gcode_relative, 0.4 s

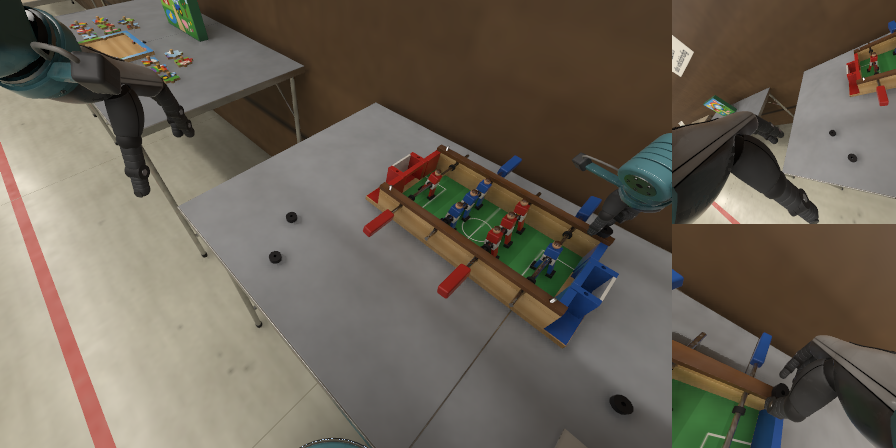R 573 -484 98, 0 0 -100, 51 -86 0, 21, tips 16 22 124, 15 72 125, 6 44 73. L 447 244 319, -3 0 -100, -100 0 3, 96, tips 15 12 123, 21 -106 124, 4 -106 125. Base. Camera 160 6 555, 63 5 -77, 8 -100 0

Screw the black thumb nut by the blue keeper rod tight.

T1 G91 G1 X-1.0 Y0.6 Z0.0 A0.1 B0.2 C40.4 S19.9
